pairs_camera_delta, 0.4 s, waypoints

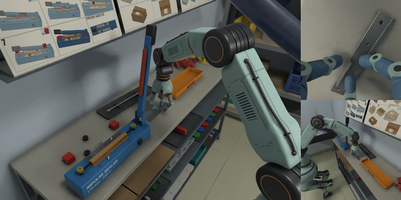R 49 31 1046, -3 83 55, -80 -35 48, 29, tips 0 -22 147, 18 11 147, -21 11 147. Base. Camera 1489, 1 -82 -57

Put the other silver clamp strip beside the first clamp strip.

position x=-18 y=+19 z=-157 rotation rx=+8.7 ry=-17.0 rz=+7.9 grip=-1 thumb thumb_x=+0 thumb_y=+0 thumb_z=+0 index index_x=+0 index_y=+0 index_z=+0 middle middle_x=+2 middle_y=+0 middle_z=+0 | base forward=+0 left=+0 turn_left=+0.0
